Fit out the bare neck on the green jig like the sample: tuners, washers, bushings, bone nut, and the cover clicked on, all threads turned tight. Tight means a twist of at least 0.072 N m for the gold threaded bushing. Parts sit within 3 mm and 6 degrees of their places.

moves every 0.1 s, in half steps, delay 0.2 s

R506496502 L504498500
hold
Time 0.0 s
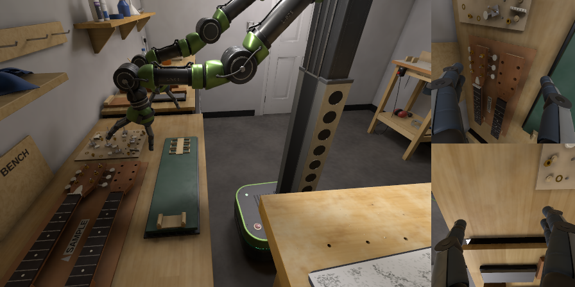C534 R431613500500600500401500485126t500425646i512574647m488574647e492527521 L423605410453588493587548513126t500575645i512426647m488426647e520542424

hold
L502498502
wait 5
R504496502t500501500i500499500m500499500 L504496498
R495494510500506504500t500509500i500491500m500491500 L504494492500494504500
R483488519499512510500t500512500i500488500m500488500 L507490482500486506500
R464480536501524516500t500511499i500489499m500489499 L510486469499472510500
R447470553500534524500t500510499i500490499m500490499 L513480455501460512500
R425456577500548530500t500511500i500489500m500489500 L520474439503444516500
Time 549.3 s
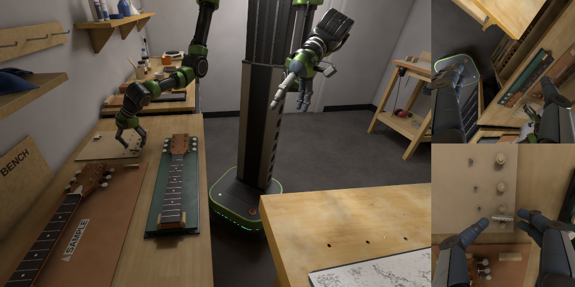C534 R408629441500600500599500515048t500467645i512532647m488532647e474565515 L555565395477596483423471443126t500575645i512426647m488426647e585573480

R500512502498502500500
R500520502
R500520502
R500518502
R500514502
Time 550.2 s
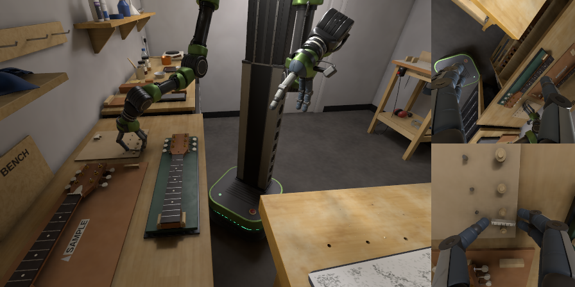C534 R408634441500600499599500514048t500467645i512532647m488532647e474565515 L555565395477596483423471443126t500575645i512426647m488426647e585573480

Ri500495500m500494500
Rt500505500i500495500m500494500
Rt500506500i500495500m500495500
Rt500503499i500499499m500498499
Rt500505499i500497499m500496499
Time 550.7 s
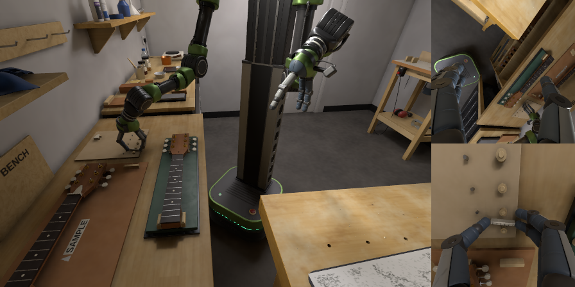C534 R408634441500600499599500514042t500469646i512528647m488527647e474565515 L555565395477596483423471443126t500575645i512426647m488426647e585573480

Rt500507498i500496499m500494498
R502500502
Rt500507499i500497500
Rm500493499
hold
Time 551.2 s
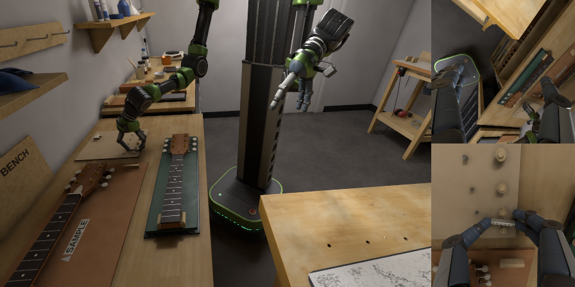C534 R408634441500600499599500514036t500472645i512523646m488527647e474565515 L555565395477596483423471443126t500575645i512426647m488426647e585573480

Ri500498500
Rt500507498m500491498
R502490502
R502472502
R502440502
R502406500
R522400493500498500500
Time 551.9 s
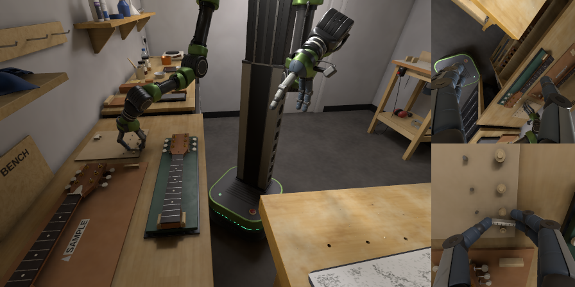C534 R408632441500600499599500514034t500473645i512521646m488527647e474565515 L555565395477596483423471443126t500575645i512426647m488426647e585573480

R558418478500494500500
R594450464502492500500
R617474455502490500500
R627488450500490500500
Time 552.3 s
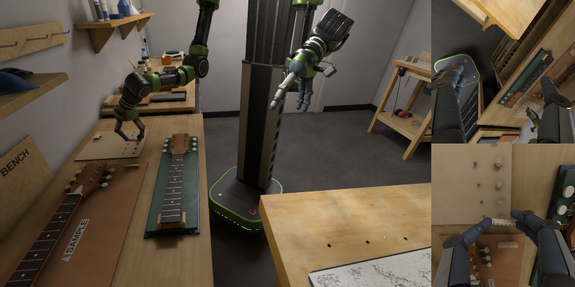C534 R413618439500600499599500516034t500473645i512521646m488527647e477566516 L555565395477596483423471443126t500575645i512426647m488426647e585573480

R629494450500490500500
R629496450500490500500
R629496450500490500500
R627496450500490498500
